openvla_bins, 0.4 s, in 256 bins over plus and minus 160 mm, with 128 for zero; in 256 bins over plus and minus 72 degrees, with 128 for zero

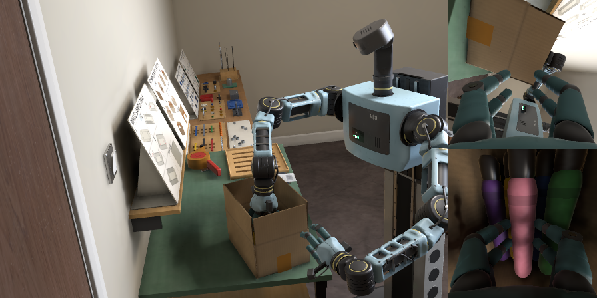R 131 263 1670, 4 94 35, 95 -15 29, 34, tips 19 -25 130, 19 26 130, -19 25 131, -19 -25 130. L 250 253 1455, -38 -28 88, -42 -80 -43, 36, tips 19 26 131, 19 -26 131, -19 -26 131, -19 26 131. Base. Camera 1756, -11 -92 -37

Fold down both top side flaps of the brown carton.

126 89 113 128 128 128 199 128 105 129 128 153 129 128 153 129 128 103 129 124 118 127 108 133 164 51 128 123 128 128 134 128 128 134 128 128 122 128 128 128 128
